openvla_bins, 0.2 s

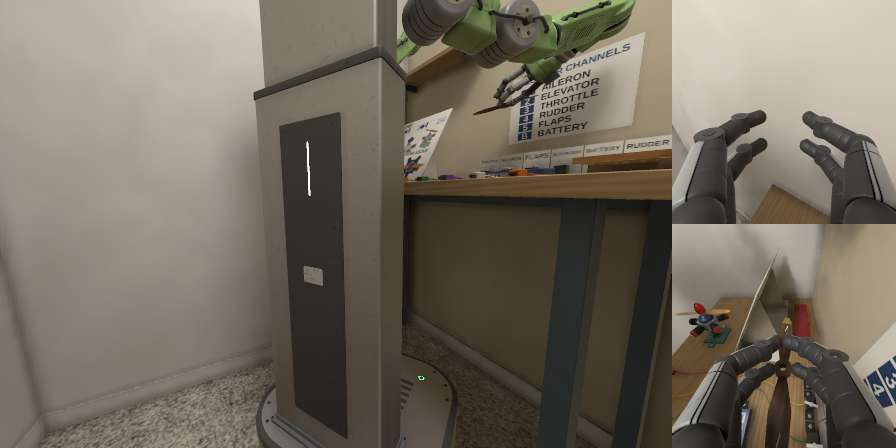R 538 -405 788, -44 36 82, 86 -10 50, 0, tips 18 -8 146, 18 5 146, -18 16 146, -18 -18 146. L 62 -627 1007, -80 6 60, 59 -11 80, 40, tips 19 28 147, 18 -28 147, -18 -28 147, -18 28 147. Base. Camera 811, -3 -99 -15

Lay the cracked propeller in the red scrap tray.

131 139 153 128 133 129 0 128 128 128 128 128 128 128 128 128 128 128 128 128 128 128 128 128 128 80 128 128 128 128 128 128 128 128 128 128 128 128 128 128 128
